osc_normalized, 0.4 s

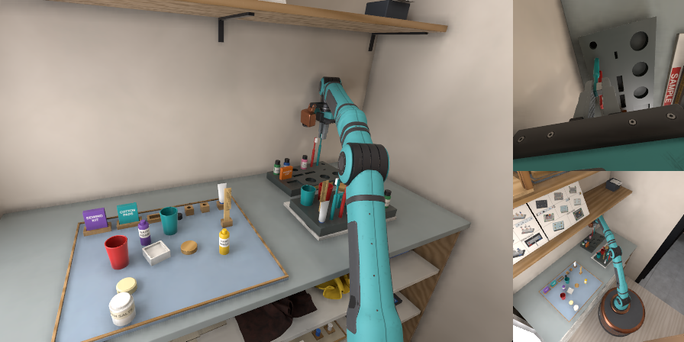R 884 -420 185, -1 0 -100, -100 -7 1, 13. Camera -88 405 557, 81 -41 -42, -43 -90 5

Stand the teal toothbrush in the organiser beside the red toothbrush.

[0.004, 0.002, -0.056, 0.000, 0.000, 0.000, 0.83]
